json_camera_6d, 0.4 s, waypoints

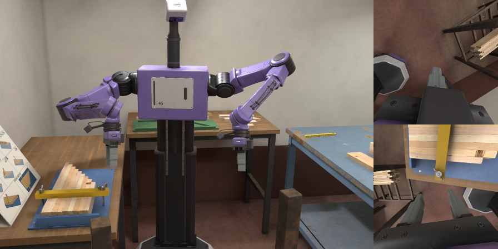R -288 147 1422, -1 100 4, -38 -4 92, 54. L 223 177 1503, 1 100 -7, -37 -6 -93, 0. Base. Camera 1530, 1 -96 -27
{"right": {"position": [-0.288, 0.147, 1.422], "rotation": [-0.924, 0.003, -0.383, -0.383, -0.041, 0.923], "gripper": 0.054}, "left": {"position": [0.223, 0.177, 1.503], "rotation": [0.930, -0.029, -0.367, -0.368, -0.059, -0.928], "gripper": 0.000}, "base": [0.000, 0.000, 0.000]}

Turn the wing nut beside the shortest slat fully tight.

{"right": {"position": [-0.282, 0.144, 1.422], "rotation": [-0.924, -0.006, -0.383, -0.383, -0.019, 0.924], "gripper": 0.054}, "left": {"position": [0.222, 0.177, 1.503], "rotation": [0.930, -0.029, -0.367, -0.368, -0.058, -0.928], "gripper": 0.000}, "base": [0.000, 0.000, 0.000]}
